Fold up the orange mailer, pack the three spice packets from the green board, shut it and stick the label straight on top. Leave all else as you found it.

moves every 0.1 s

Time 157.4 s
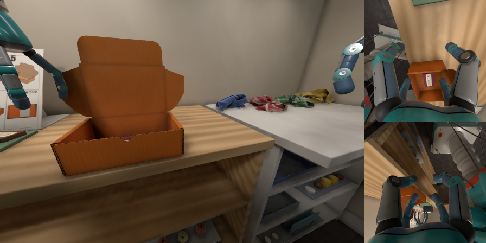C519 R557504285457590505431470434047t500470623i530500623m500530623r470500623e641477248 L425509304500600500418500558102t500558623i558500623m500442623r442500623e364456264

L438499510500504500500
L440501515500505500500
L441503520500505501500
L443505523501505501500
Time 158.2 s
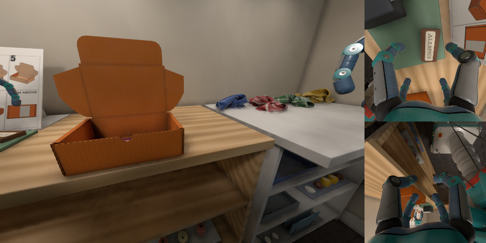C519 R557504285457590505431470434047t500470623i530500623m500530623r470500623e641477248 L377519320500600499427501568102t500558623i558500623m500442623r442500623e358458251

L490514506
hold
L501498499500500500500
hold
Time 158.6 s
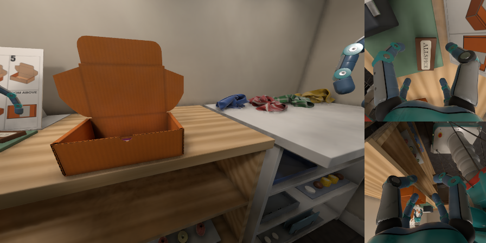C519 R557504285457590505431470434047t500470623i530500623m500530623r470500623e641477248 L375523322500600500428500570102t500558623i558500623m500442623r442500623e358459252

hold
L501513500e501500503
L501527501
L501526502
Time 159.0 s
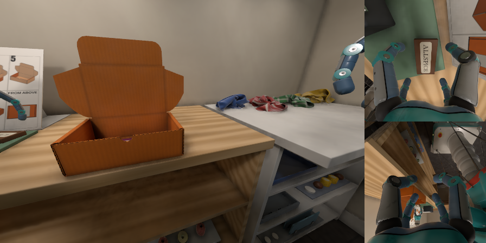C519 R557504285457590505431470434047t500470623i530500623m500530623r470500623e641477248 L375529322500600500428500570102t500558623i558500623m500442623r442500623e359460254

L500519500
L500512499
L500508499
L500503500
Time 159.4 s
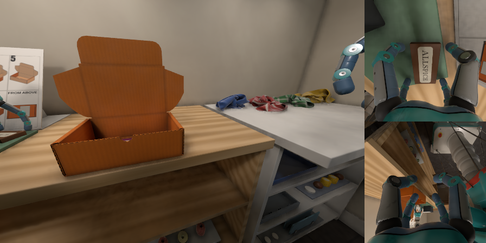C519 R557504285457590505431470434047t500470623i530500623m500530623r470500623e641477248 L375536322500600500428500570102t500558623i558500623m500442623r442500623e359462255

hold
hold
L499498499t500495500i496500500m500504500r504500500
Lt500488500i489500500m500511500r512500500
